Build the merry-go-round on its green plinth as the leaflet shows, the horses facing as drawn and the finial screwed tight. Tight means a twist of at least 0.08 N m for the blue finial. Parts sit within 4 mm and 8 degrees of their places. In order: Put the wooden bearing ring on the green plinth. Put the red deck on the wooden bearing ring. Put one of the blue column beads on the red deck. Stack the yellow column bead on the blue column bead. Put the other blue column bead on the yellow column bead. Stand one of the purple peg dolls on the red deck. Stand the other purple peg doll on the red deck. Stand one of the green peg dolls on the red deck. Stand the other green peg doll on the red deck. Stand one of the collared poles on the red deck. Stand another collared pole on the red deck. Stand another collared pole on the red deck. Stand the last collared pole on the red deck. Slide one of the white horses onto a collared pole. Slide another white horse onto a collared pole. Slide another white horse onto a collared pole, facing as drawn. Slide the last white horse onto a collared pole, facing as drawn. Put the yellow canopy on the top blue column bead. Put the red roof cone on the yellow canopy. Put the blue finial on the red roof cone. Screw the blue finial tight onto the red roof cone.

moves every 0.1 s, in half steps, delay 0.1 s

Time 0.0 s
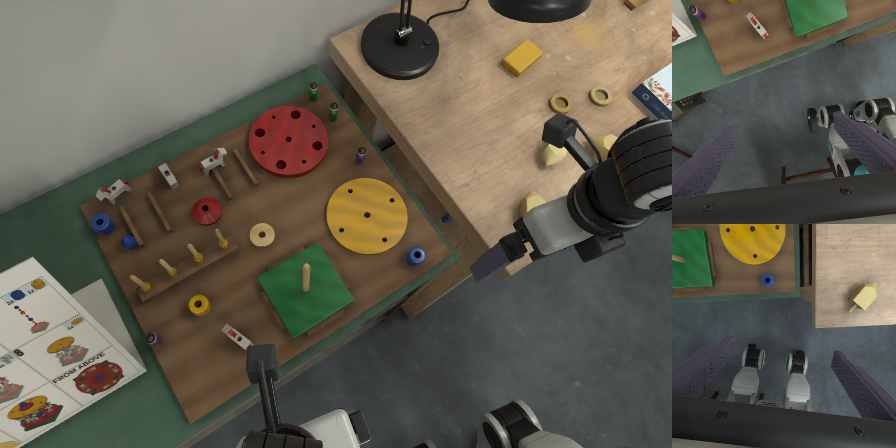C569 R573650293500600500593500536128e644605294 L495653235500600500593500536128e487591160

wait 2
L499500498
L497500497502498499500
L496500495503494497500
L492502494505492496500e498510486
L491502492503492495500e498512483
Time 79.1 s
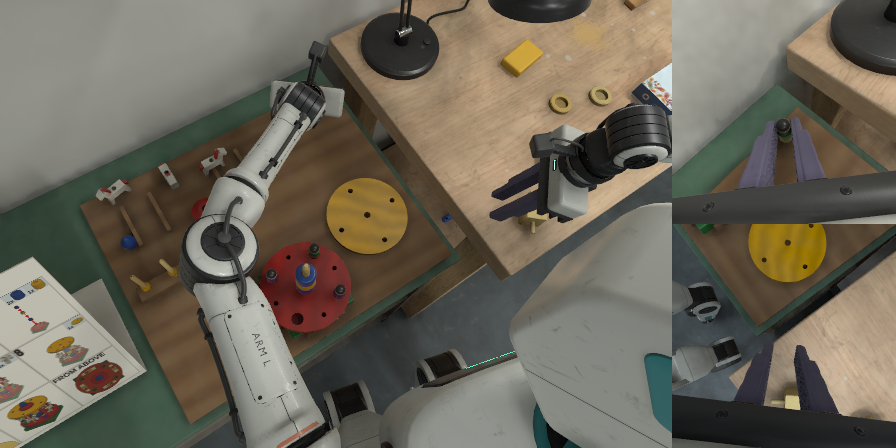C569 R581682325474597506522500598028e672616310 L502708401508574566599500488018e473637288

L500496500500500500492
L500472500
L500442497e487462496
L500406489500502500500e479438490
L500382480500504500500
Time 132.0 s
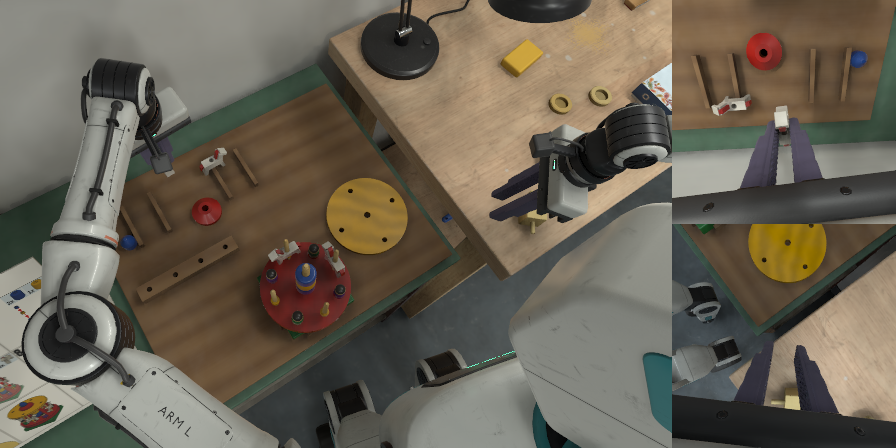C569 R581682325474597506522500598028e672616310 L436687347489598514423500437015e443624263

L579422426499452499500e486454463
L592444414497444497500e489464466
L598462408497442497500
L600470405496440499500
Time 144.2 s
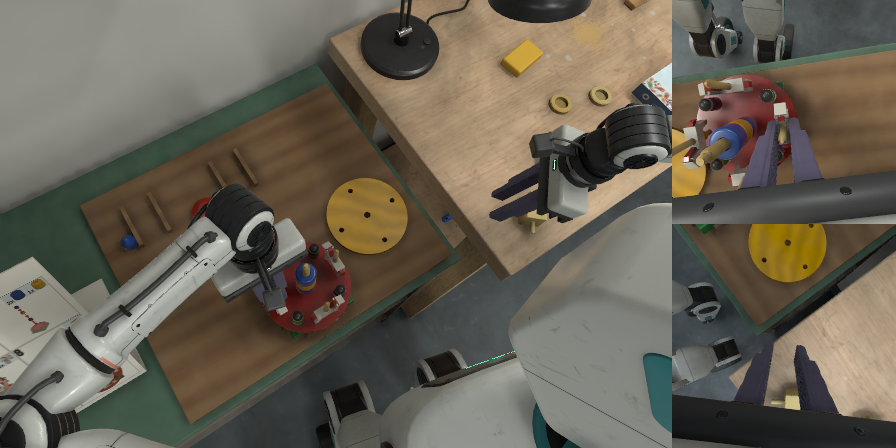C569 R581682325474597506522500598028e672616310 L486694287509598485415500447015e432626240

hold
hold
L500500500
hold
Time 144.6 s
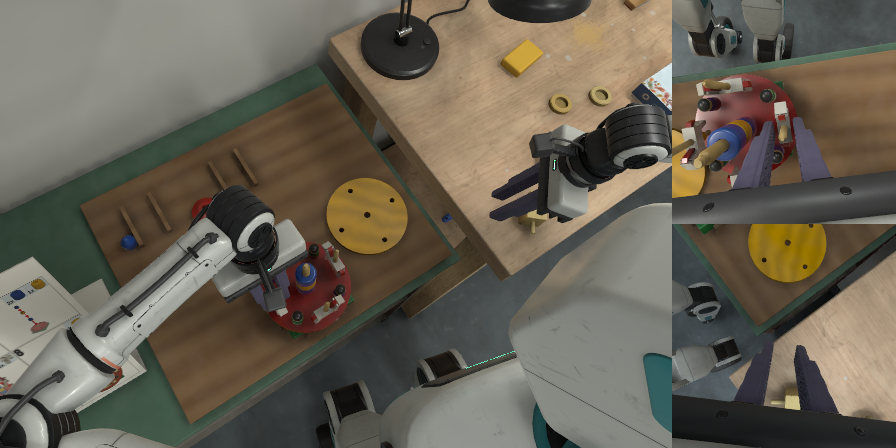C569 R581682325474597506522500598028e672616310 L486694287509598485415500447025e432626240

hold
R480514503499500496540 L497474503
R456530504500500492540 L494444508
R429546506499500487540 L494412520500498500500
R409560509497500483540e367488571 L496390530500494500540
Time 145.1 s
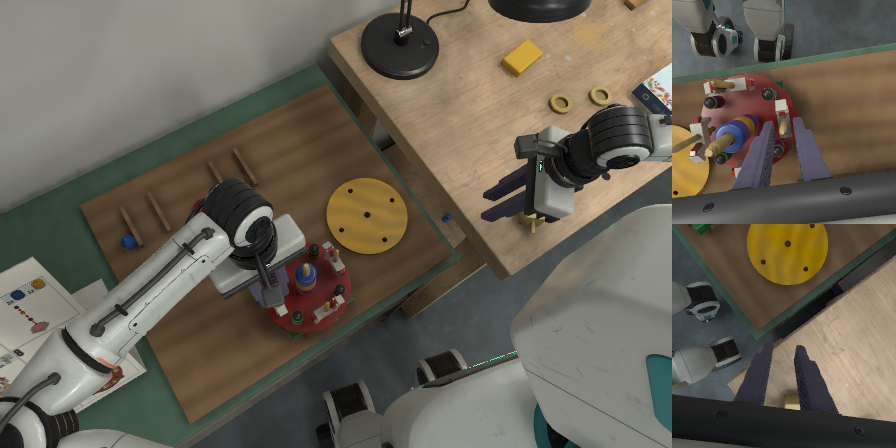C569 R576686325478597505522500598028e666614315 L486688288509599485415500447025e432625240

R402566510496500482540e350496562 L508390551501484501540
R404564509497500483533e356512545 L525410576503470503540
R422552507499500487500e387516525 L547456598504456504540
R446536506499500493500 L561502609506448506540e554476585
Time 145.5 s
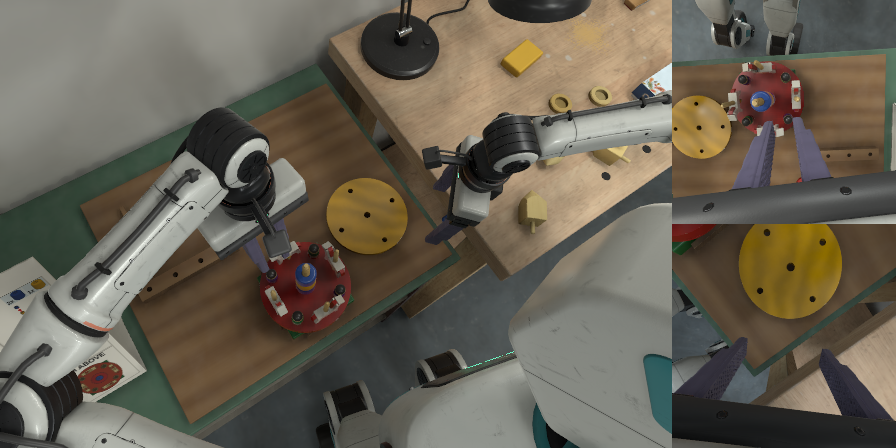C569 R556699327491600502522500598100e634614328 L488666299510599488423500436031e437615249

R473516504 L564538609507446507540e557488582
R493504501 L564560603507446507529e558502578
R500500500501500501500 L558580592506452506500e557520574
L548596579506458506500e551530562
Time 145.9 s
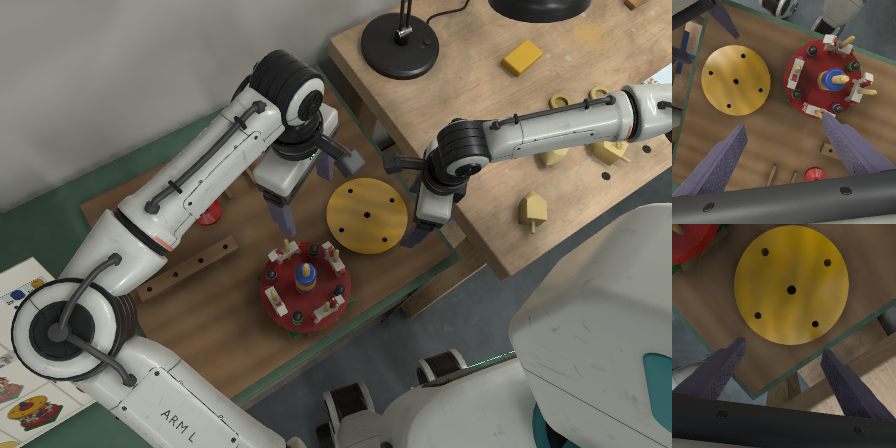C569 R548704328495600501522500598099e624616329 L501671322508600495454499411100e449612267

L534612559504470504500e538542547
L523620537503480503500e525552534
L511602520504488501500e513544518
L504572507
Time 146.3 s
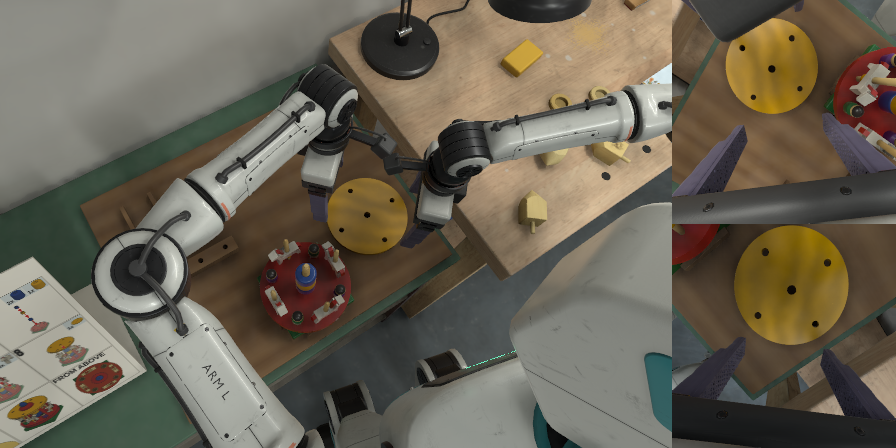C569 R548704328495600502522499598099e624616329 L509694336505600498476499403100e459621278

L501538501
L500514500
hold
hold
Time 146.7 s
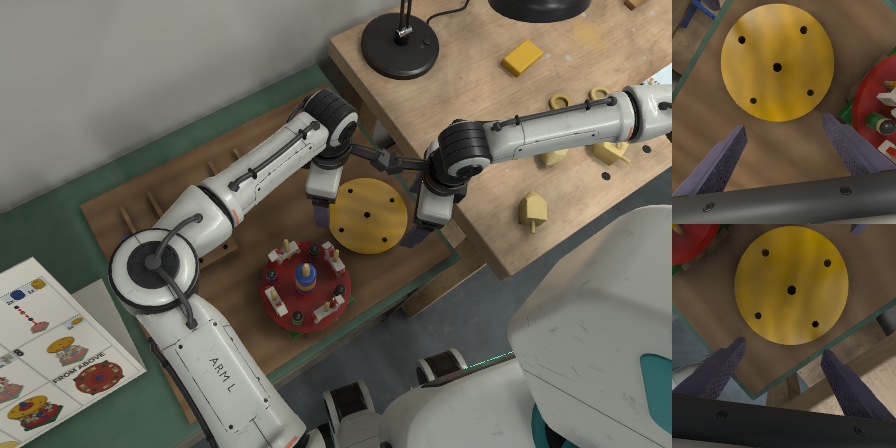C569 R548704328495600502522499598099e624616329 L510704337505600499478501402100e459625279

R500524500 L499524499
R500546500 L497546497499500501500
R499548499 L497548497
R499536501 L500536500
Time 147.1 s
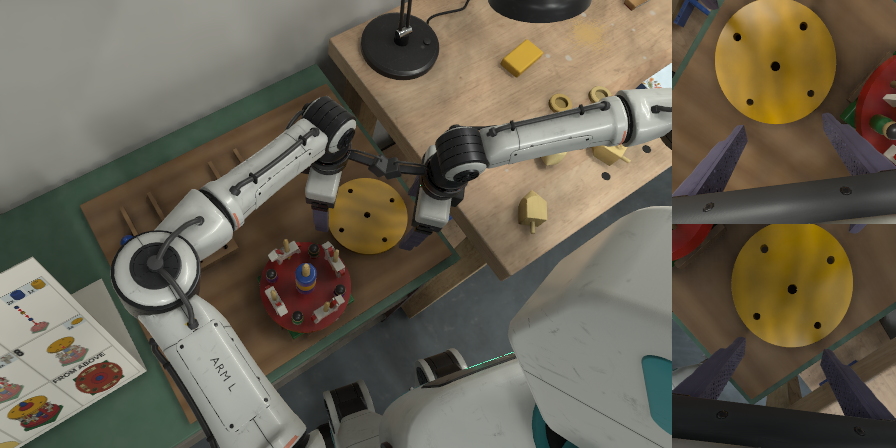C569 R548709328495600502522500598099e623619330 L509709336505600499478500402100e459628280

R493520501 L507520499
R486506503 L513506499
R486500503 L514500497
R487498501 L513500496
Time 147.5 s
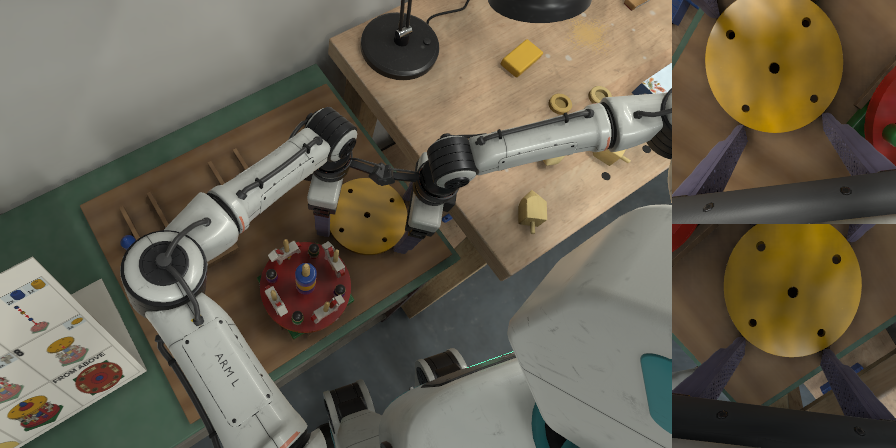C569 R547714328495600502522500598100e621622331 L511714336505600499478500402100e460630281

R487498504 L513500496
R487494504 L513496496
R489476503 L513478496499502496500
R489452503e506470497 L513452496e500474497
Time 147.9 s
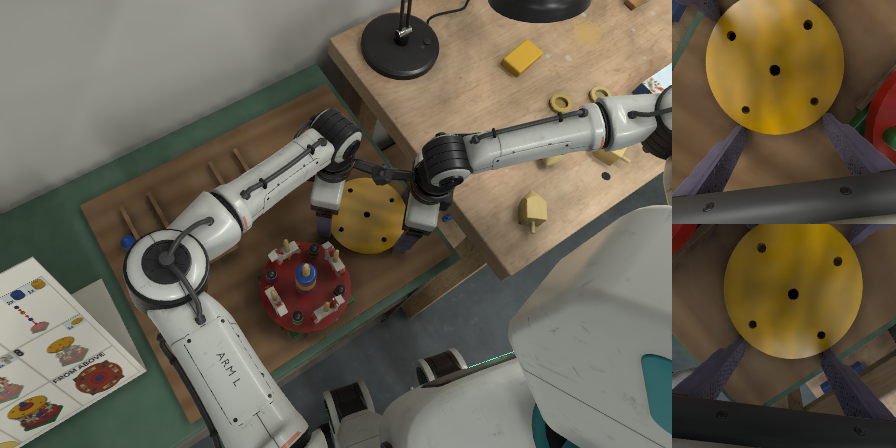C569 R547714328497600501522500598100e620623330 L511714336503600500479500402100e461630281

R487422501e507456493 L514424494e497460494
R484402499e508452492 L511406492e496456490
R479394490e503450489 L503398483e487454482
R470394482e492448486 L496398473e480452475
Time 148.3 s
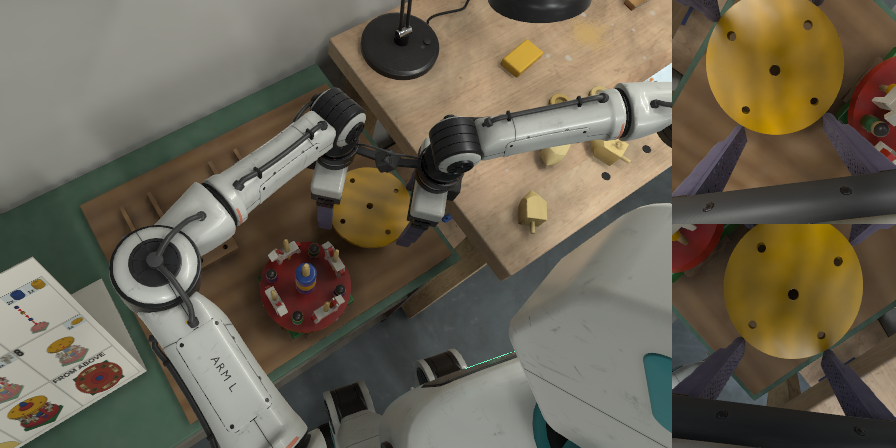C569 R546700328497600501522500598101e621615329 L511699336503600500478500402101e460622280

R460398469e479452484 L486402460
R452404458e469456483 L476406451497500494500
R445414448500498506500e459456479 L467416439
R438424441e450458476 L463428432
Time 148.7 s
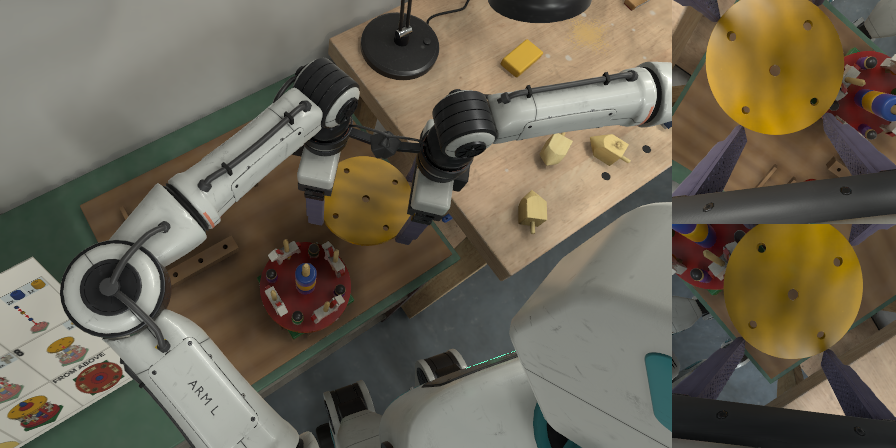C569 R541678321497600501522499598101e617604326 L505678329503600500479500402101e454612272

R432446432500498506500e439468476 L455450424499500496500
R426470426e432478475 L450472417
R424488424500498506500e428486473 L448488417497500494500
R426494426e429490472 L449496418496500496500
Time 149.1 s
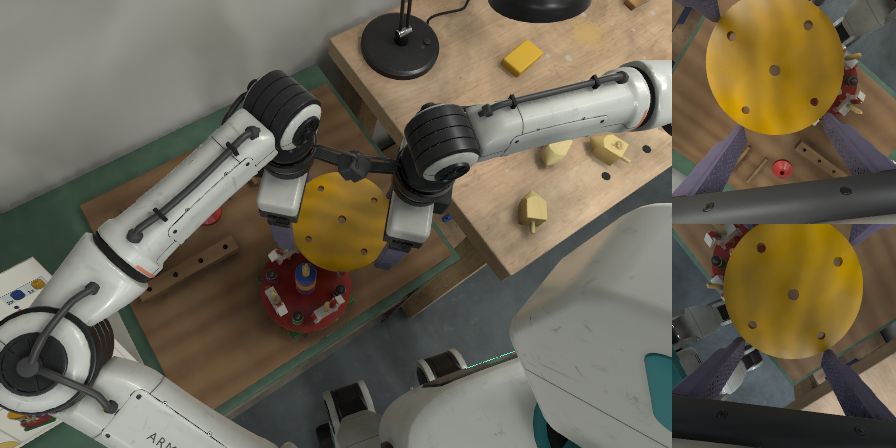C569 R529667306497600501521500598101e604597320 L493667313503600501480501402101e442609256

R438498441501498507500 L462500431496500496500
R452498458501498507500 L476500448
R470496479 L492500472
R482496496 L506500489
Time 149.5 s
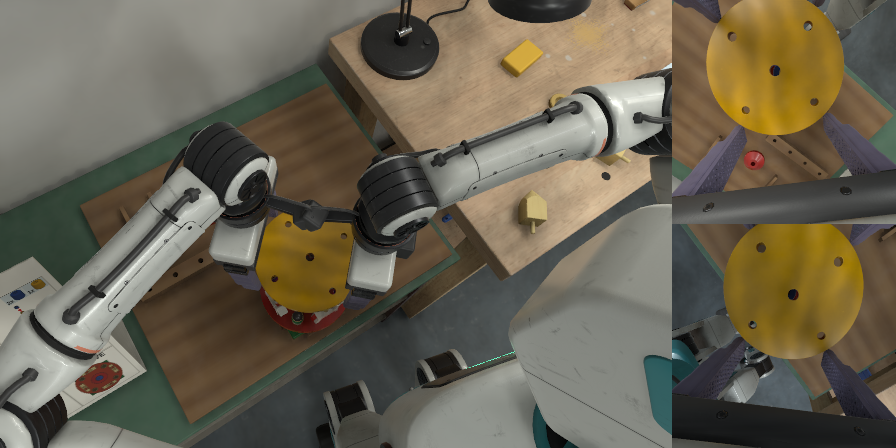C569 R518667292497600501519500598101e591596315 L482667299503600500482501402101e434613241

hold
hold
R489498503 L511502494499500496500
R489502503503498506500 L511506494
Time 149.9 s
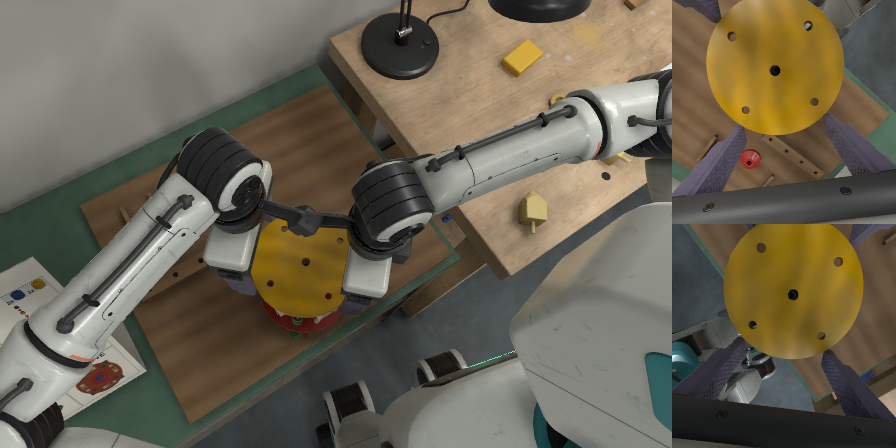C569 R517667291497600500519500598101e590596315 L481667298503600500481501402101e434613240

R489506503501498504500 L513510496499500496500
R489508503500498506500 L513512496
R489508503 L513512496497500494500
R489506503 L513510496
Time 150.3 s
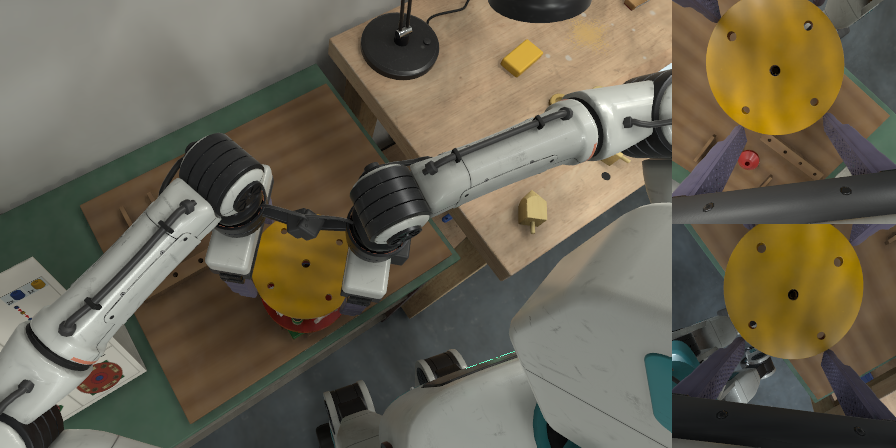C569 R517669291497600500518500598101e590597315 L481669298503600500483501402101e434614239

R489508503 L511510497
R489508503 L511512497
R489508503 L511512497
R489508503 L511512497
